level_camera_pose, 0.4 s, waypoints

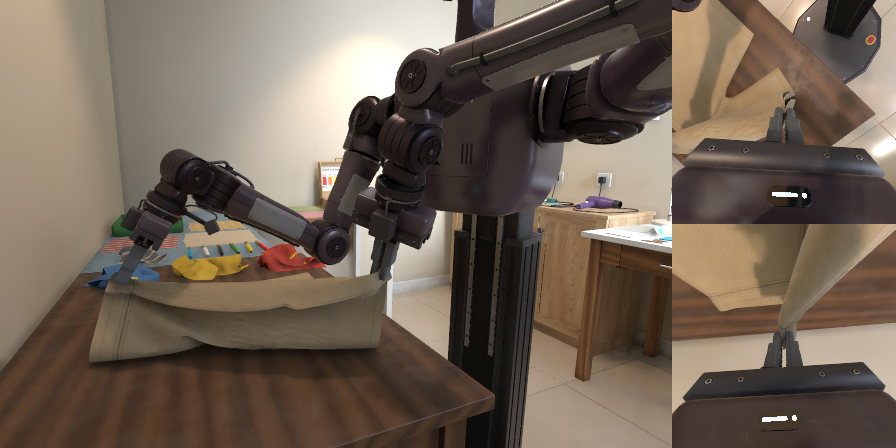R -365 200 621, -49 85 -21, 39 0 -92, 5. L 71 174 575, -13 94 32, 84 28 -47, 4. Base. Camera 451, 0 17 99, 100 0 0
R409550405451585479539500408005 L518543394487594532584528453004 B500500500

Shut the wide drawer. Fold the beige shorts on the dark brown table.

R408550408451585479539500408006 L517543395486593534585529456006
